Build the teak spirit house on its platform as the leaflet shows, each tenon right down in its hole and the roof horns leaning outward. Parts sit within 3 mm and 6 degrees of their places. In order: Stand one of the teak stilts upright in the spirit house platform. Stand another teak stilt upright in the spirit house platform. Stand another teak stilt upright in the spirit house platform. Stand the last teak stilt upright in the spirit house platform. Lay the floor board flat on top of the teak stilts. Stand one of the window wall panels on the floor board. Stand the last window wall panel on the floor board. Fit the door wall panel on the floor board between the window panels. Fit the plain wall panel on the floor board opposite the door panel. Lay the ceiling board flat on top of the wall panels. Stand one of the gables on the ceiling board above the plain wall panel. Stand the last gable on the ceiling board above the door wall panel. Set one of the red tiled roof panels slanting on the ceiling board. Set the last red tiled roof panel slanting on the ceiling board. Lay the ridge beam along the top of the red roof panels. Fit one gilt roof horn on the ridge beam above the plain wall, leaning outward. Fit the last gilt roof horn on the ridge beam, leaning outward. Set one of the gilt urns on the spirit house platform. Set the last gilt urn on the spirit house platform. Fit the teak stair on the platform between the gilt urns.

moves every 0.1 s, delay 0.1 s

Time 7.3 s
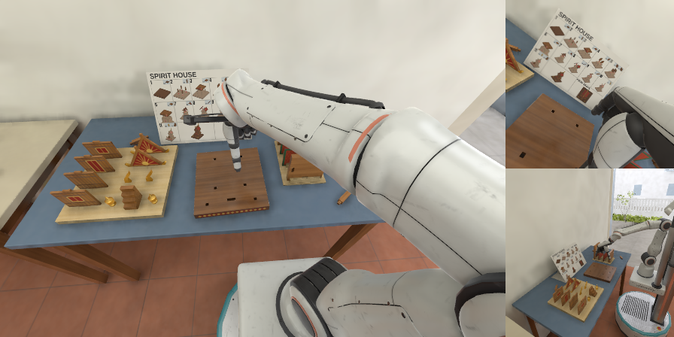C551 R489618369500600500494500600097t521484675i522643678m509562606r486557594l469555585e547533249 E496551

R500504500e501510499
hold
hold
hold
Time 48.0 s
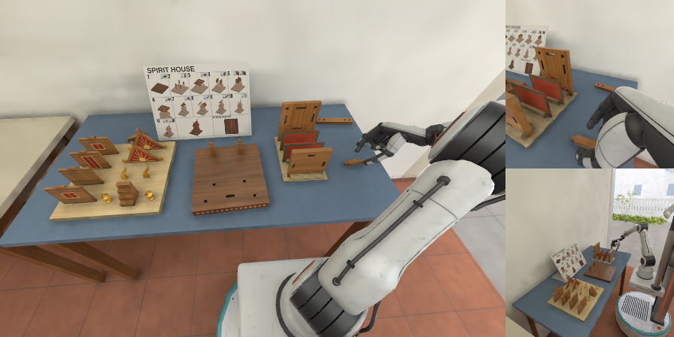C551 R609642382446584490480499598025t521534677i521599678m509562606r486557594l470556585e580549298 E496551

hold
R499499499
hold
R499502501t500502500i500498500
R499509505499501500500
R499516507
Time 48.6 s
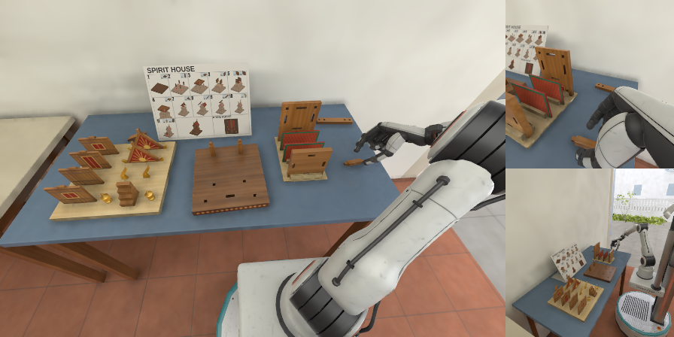C551 R608643382446584490480500598024t521535677i522598678m509562606r486557594l470556585e581550299 E496551

R499521505
R499522503
R499518501
R499511499
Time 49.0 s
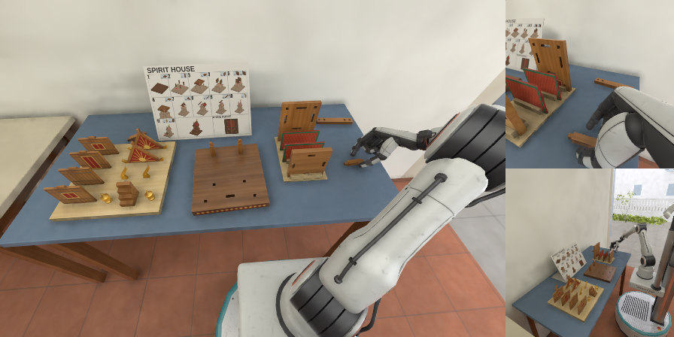C551 R608652384446583489480501598023t521536677i522597678m509562606r486557594l470556585e583553302 E496551

R500504499
hold
Rt498500499
R499502499500500499500
Ri499499499
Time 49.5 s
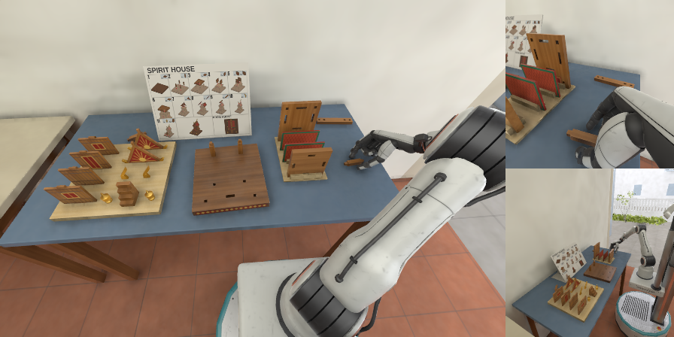C551 R608654385446584489481500598022t522536676i522597678m509562606r486557594l470556585e584553302 E496551

Rt498501500
Rt498504500i499495500
Rt499504500i500497500
Rt499504500i500496500
Rt499504500i500494500
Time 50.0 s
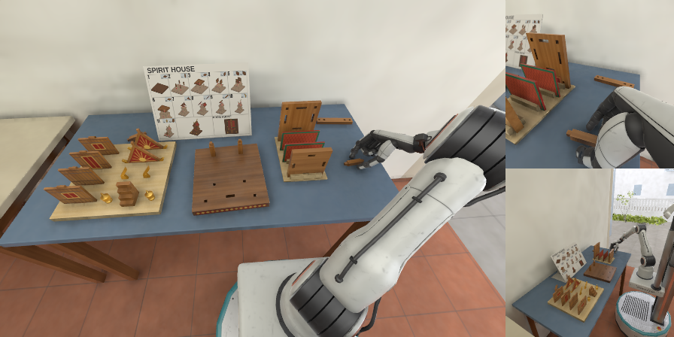C551 R608654385446584489481500598019t522538676i522595678m509562606r486557594l470556585e584553302 E496551

Ri500495500
Rt499505500i500495500
Rt499504500i500493500
Rt499505500
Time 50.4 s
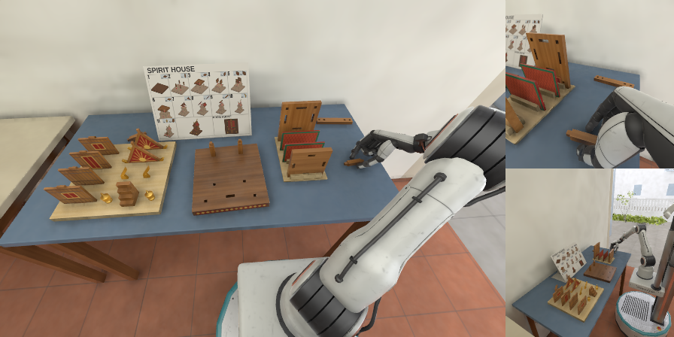C551 R608654385447584489481500598013t522542677i522591678m509562606r486557594l470556585e584553302 E496551

Rt499505500i501493500
Rt499505500i501492499
Rt499505499i501492499
Rt499501499i500498499
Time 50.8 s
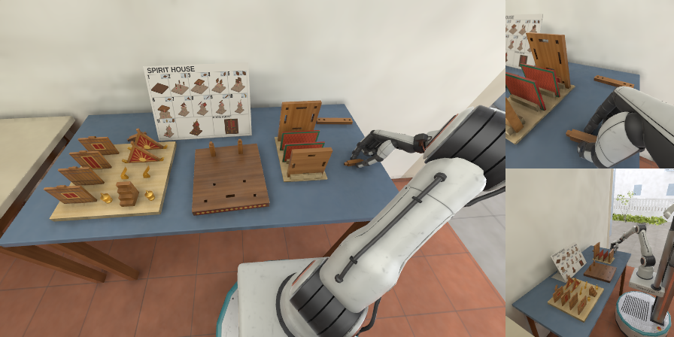C551 R608654385447584489481501598005t523547677i523583679m509562606r486557594l470556585e584553302 E496551

Rt499507498i501492498m500500498r500500499l500500499
Rt500515496i502485495m500499495r500500496l500500496
Rt500521494i503480493l501500496
Rm500500495r500500496l501501496
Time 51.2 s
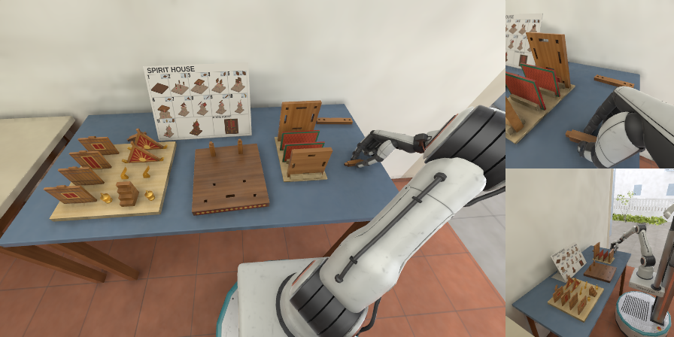C551 R608654384447584489481501598003t523547677i523581678m509561602r486557591l470556582e584553302 E496551

Rt500521494i503481493m500500495r500500496l501501496
Rr500500496
Rm500500496r500501496l500501497
Rm500500496r499501496l500501497
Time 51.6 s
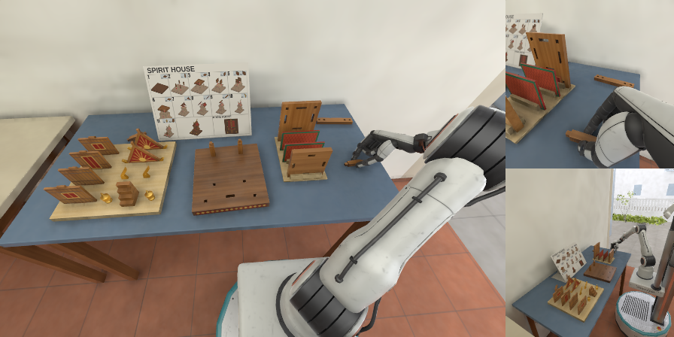C551 R608654384447584489481501598003t523547677i523581678m509561597r486557586l470557577e584553302 E496551

hold
R498499499m500500496r499501496l500501497
R498494499
R499487500m500501497r500502497l500501498
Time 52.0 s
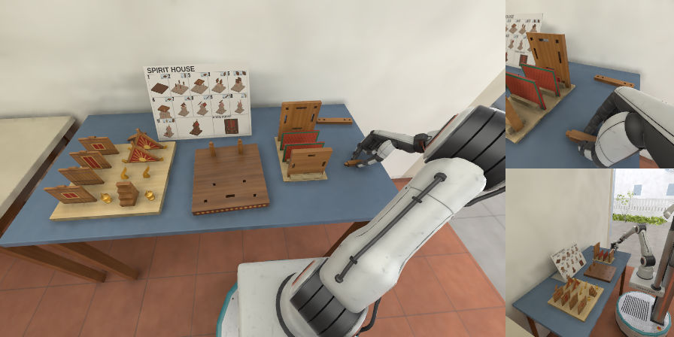C551 R608654384447584489481501598003t522548677i523581678m509562593r486558582l469558574e583553302 E496551

R500479499t501515495i503485495m500501497
R500478499t501509497i502491497m500501497r500502498l500501499
R499480499m500501498r499502499
R499485500i501491497
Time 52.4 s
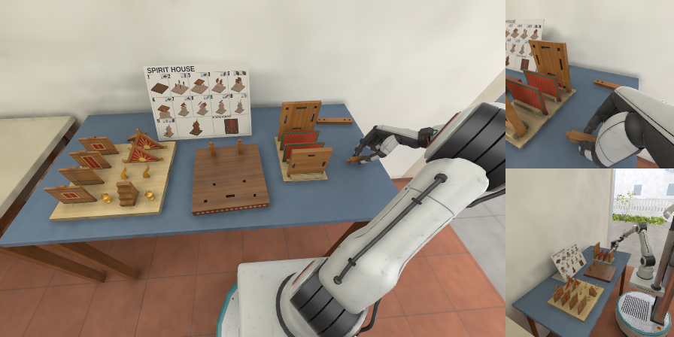C551 R608646384447584489481501598004t522547676i523581678m509563589r486560579l469560572e581550300 E496551

R499492499
hold
hold
hold
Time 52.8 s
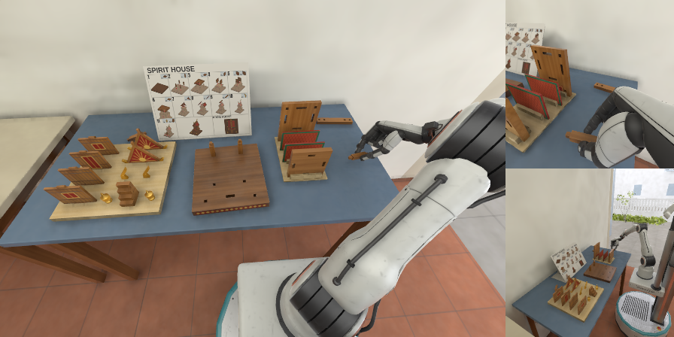C551 R608643384447584489481501598004t522547676i523581678m509564589r485561579l469560572e580550299 E496551

R498485499499500497500
R495470498497500494500
R486454495493500490500t501511497i501490497
R477448491490500488500t502513496i502488496
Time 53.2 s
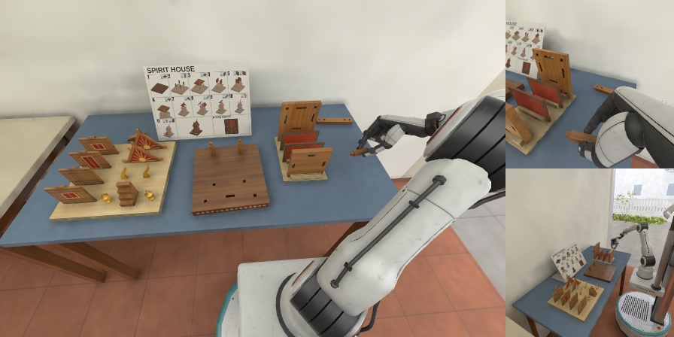C551 R605629383455588483482510598004t522547676i523582678m509564589r485561579l469560572e573544295 E496551

R464449485487500487500t502515496i502486495
R454458479484501487500t502517495i503484494
R449470477482502487500t502519495i503482494
R447479476482502487500t502521494i503480493
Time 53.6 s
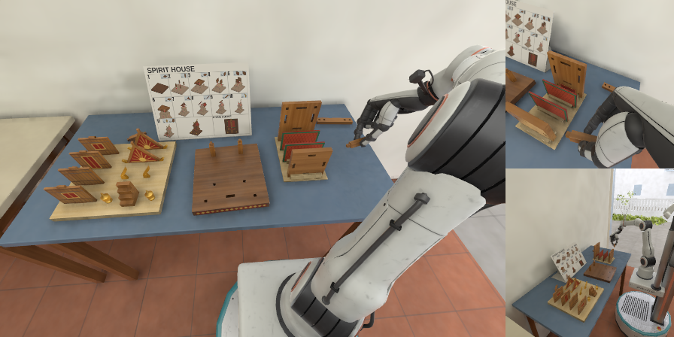C551 R589615375470589466488531594004t522548676i523581678m509564589r485561579l469560572e554534284 E496551

R446487476483501486500
R447491477485501485500
R445493479488500483500
R444493481491498481500
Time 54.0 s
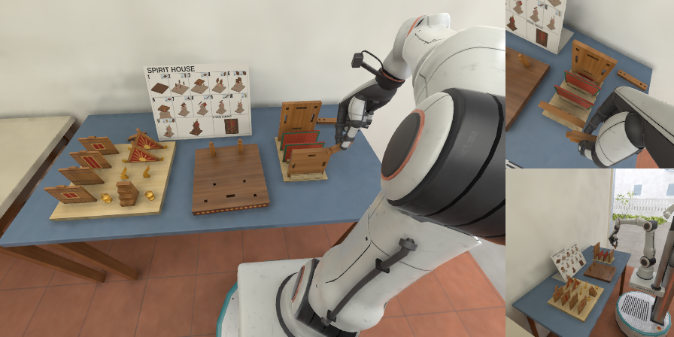C551 R567610364489585449500552586003t522549676i522582678m509564588r485561579l469560572e542530272 E496551

R445493484495497481500
R448493487498496481500
R450494488501495482500
R450494491504494484500
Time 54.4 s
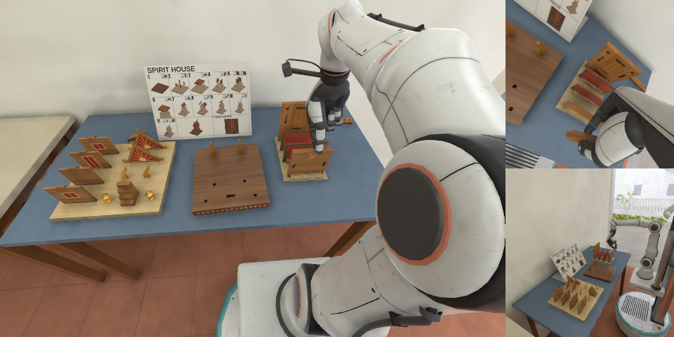C551 R546607358517583446512553584003t522549676i522582678m509564588r485561579l469560572e538530262 E496551

R451494493507493485500
R451494494509492485500
R450494495511492487500
R449495497513492489500
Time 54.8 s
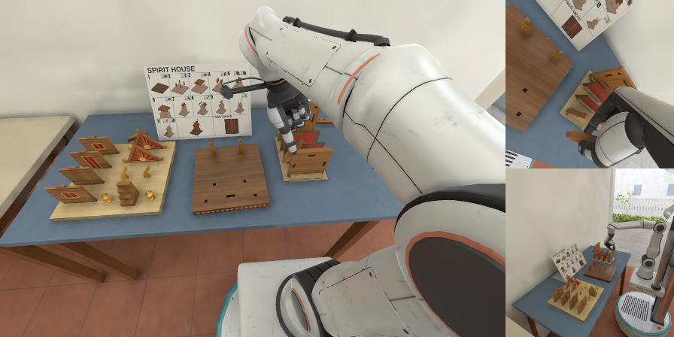C551 R523604357544582464512534593003t522549676i522582678m509564588r485561579l469560572e541530257 E496551

R449497498515491489500
R446501498516491490500
R444509499517490490500
R450526499515490488500
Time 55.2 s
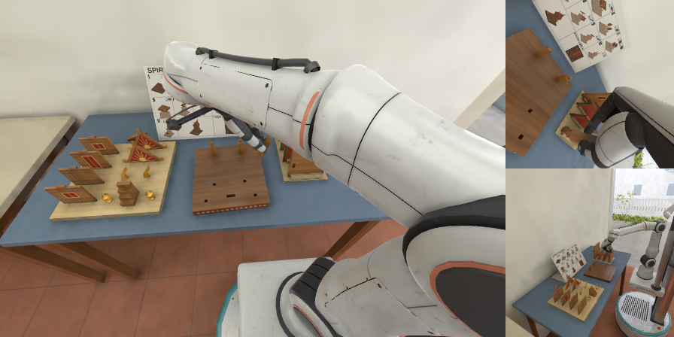C551 R503604358560580489504511599003t522549676i522582678m509564588r485561579l469560572e541530261 E496551

R459543499512491485500
R475558499509493483500
R492561499507494483500
R501552499503495486500
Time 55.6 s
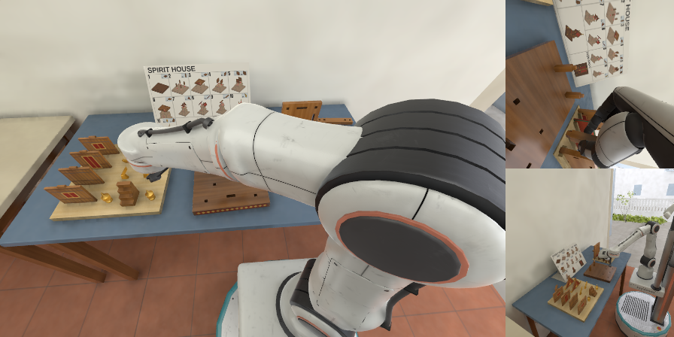C551 R491625359578562509492495600003t522549676i522582678m509564588r485561579l469560572e524532272 E496551

R502535499500497491500
R502518499
hold
hold
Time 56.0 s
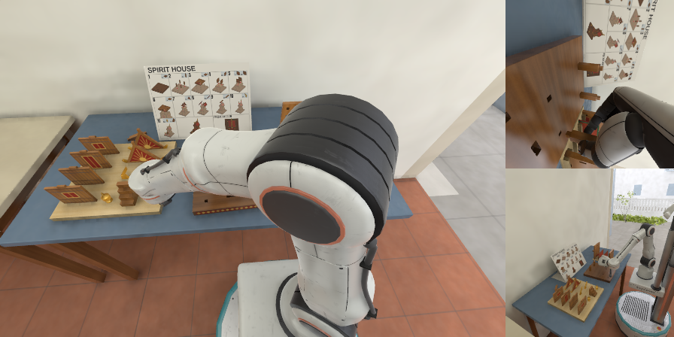C551 R492634359583555511489496599003t522549676i522582678m509564588r485561579l469560572e516534276 E496551

Rt502513496i502485495
Rt502508498i501490497
hold
R502500500
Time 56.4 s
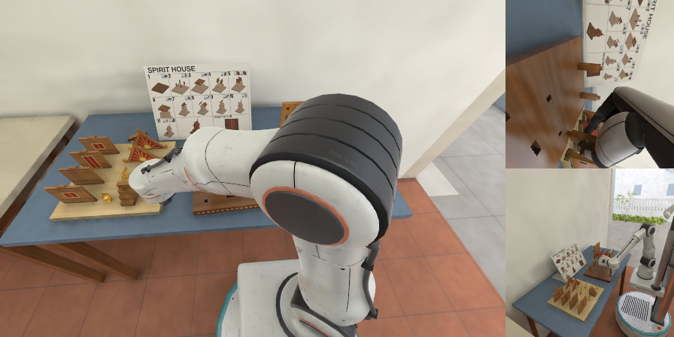C551 R492634359582556511489496599004t523548677i522582679m509564588r485561579l469560572e517534276 E496551

R503500500
hold
hold
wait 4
R501501500499499499500
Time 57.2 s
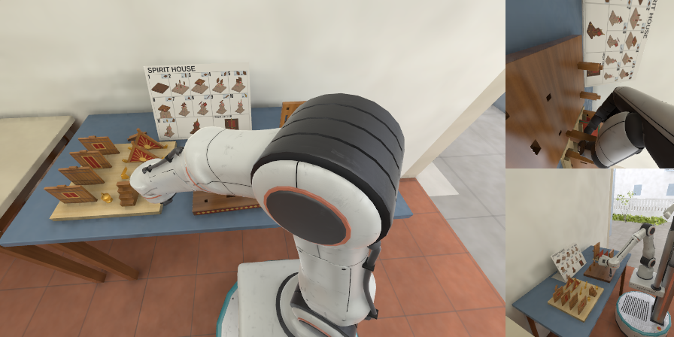C551 R492634359582556511490496599004t523548677i522582679m509564588r485561579l469560572e517533276 E496551

R501503500497498499500
R501505499496498499500
R501505499497498500500
R501505499498499500500
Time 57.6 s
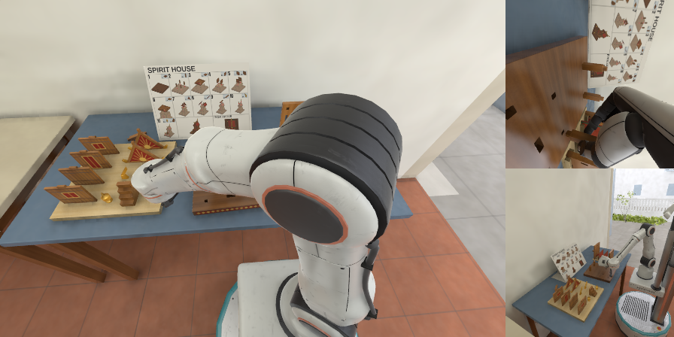C551 R492636359583555511487501599004t523548677i522582679m509564588r485561579l469560572e517534276 E496551

R501504500
R501504500
R501503500
R501503499
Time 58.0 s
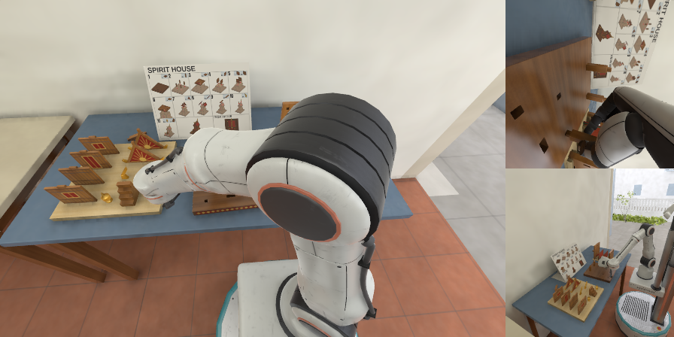C551 R492638359583555510486502599004t523548677i522582679m509564588r485561579l469560572e516534277 E496551

R501504499
R501505500
R501505500
R501505500
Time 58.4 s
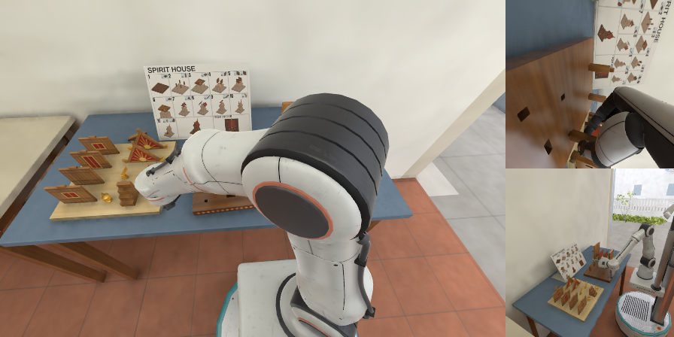C551 R492640359583555510487502599004t523548677i522582679m509564588r485561579l469560572e514534278 E496551

R501505500
R501499500t501511497i502489497
Rt501513496i502487496
hold
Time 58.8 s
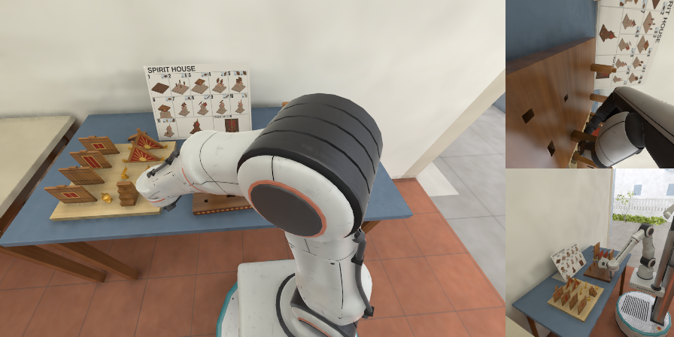C551 R492641359583555510486502599004t523548677i523582679m509564588r485561579l469560572e514534278 E496551

hold
hold
hold
Rt500510497i502490496
Rt500504499i501496499
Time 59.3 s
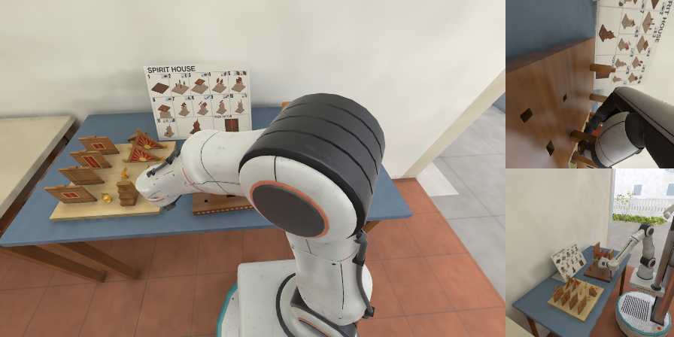C551 R492641359583555510486502599004t523548677i523582678m509564588r485561579l469560572e514534278 E496551

Rt500499500i500501500
Rt500499500i499501500
Rt500498500i499501500
Rt500498500i499502500
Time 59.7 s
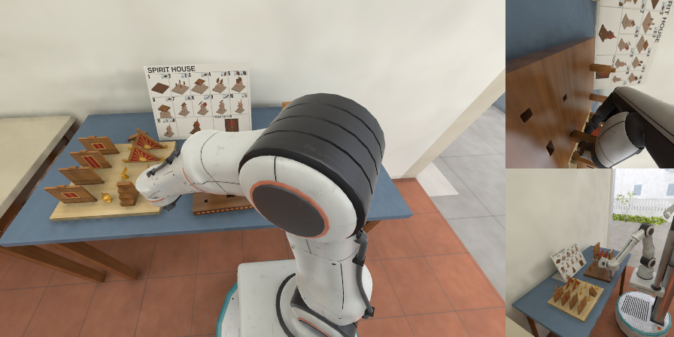C551 R492641359583555510486502599007t523546677i522584679m509564589r485561579l469560572e514534278 E496551

Rt500495500i499506500m500499502r500499501l500499501
Rt499492500i499511500m500498507r500498506l501498505
Rt499494500i499508500m500499506r500498505l502496506
Rt499498500m499499510r500498509l501499506
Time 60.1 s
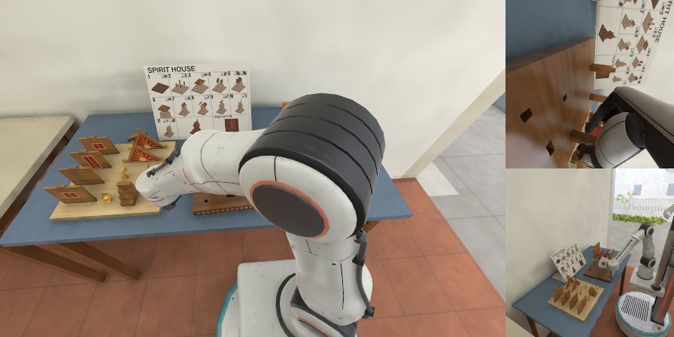C551 R492641359583555510486502599018t522538677i521593679m509562594r485559584l469557576e514534278 E496551

Ri500501499m499500505r500500505l500499503
Ri500500499r500501505l500500502
Rm500500503r500500503l501500502
Rm500499505r500500503l501500502
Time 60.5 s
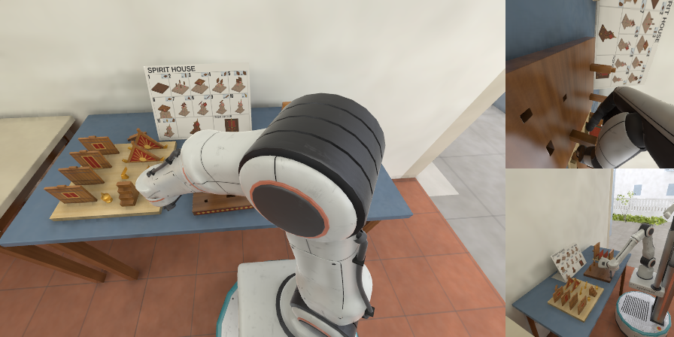C551 R492641359583555510486502599018t522539677i522594678m509561601r486558591l469556581e514534278 E496551

Rr500499502l501500502
Rm500501503r500499502l500500502
Rl500500502
R500499499i500499500m500501502
R496493499l501499501
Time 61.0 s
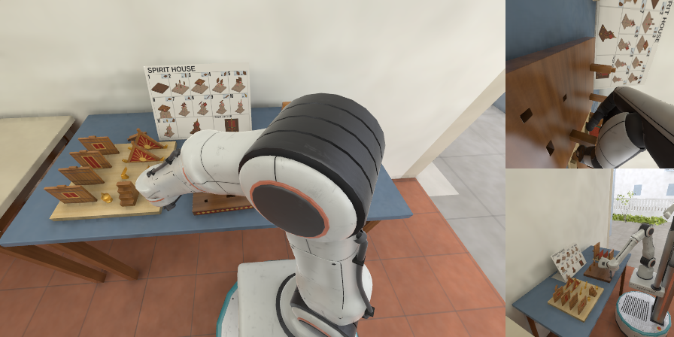C551 R492641359583555510486502599018t522539677i522594678m509561605r486557594l469556584e514534278 E496551

R490486498l501499501
R483480497499499501500
R478476499499499502500
R472478510498497505500
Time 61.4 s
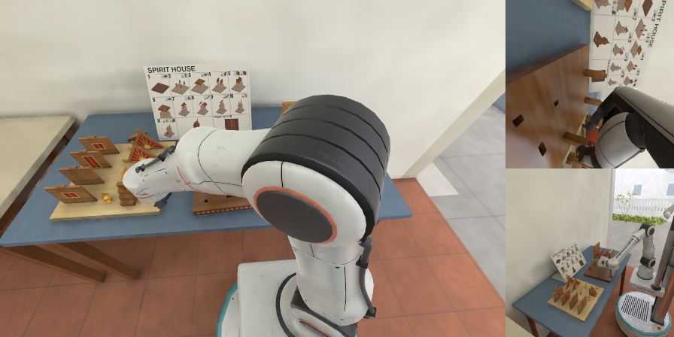C551 R485633358582556511485502599018t522539677i522594678m509561606r486557594l470555584e515534276 E496551

R466481523497495508500
R465484529496494509500
R468487529497494509500
R476490523498495507500
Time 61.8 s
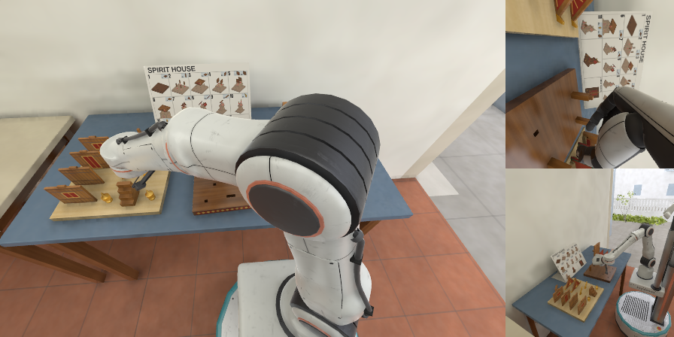C551 R468626371573567514476505597018t521539677i522594678m509561606r486557594l470555584e513535279 E496551

R484493516499497505500
R492496508500498503500
R498498503
hold
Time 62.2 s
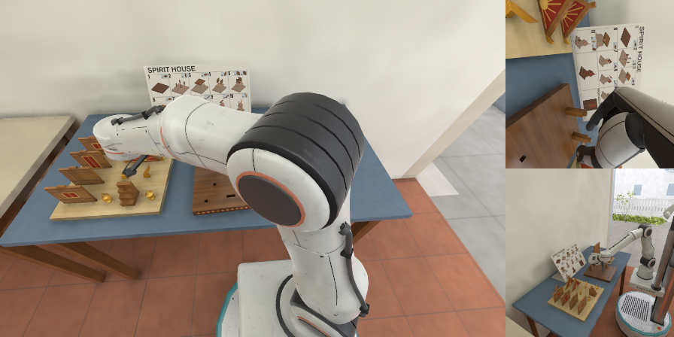C551 R465625374571569515474506596018t521539677i522594678m509561606r486557594l470555584e512536281 E496551

hold
R501499500500500501500
B500508500
B501523500
